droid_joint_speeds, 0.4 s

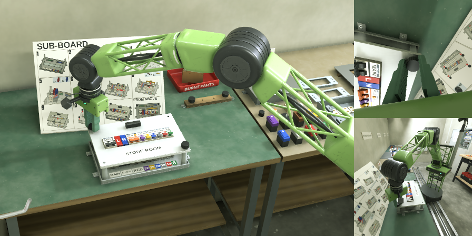R joints -11 55 58 0 67 -68, 1071 204 77, 0 0 -100, 98 -18 0, 22. Torso joints 566. Base. Camera 176 1213 1165, 40 -68 -61, -84 -54 5

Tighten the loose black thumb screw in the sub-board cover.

[0.00, 0.00, -0.01, 0.01, 0.01, 1.52, 0.90, 0.000, 0.000, 0.000, 0.000]
